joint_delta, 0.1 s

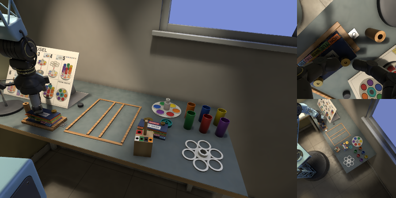R joints -26 45 -6 114 23 12 -33, 648 234 856, 15 7 -99, 82 54 16, 24, tips 0 -25 158, 30 123 158, 0 22 160, -30 123 159. Torso joints 580. Camera 55 -239 1268, 88 -4 -48, 1 -100 9

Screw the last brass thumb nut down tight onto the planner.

R548510548469388558340499t500500500i500501499m500500500r500502498 T501
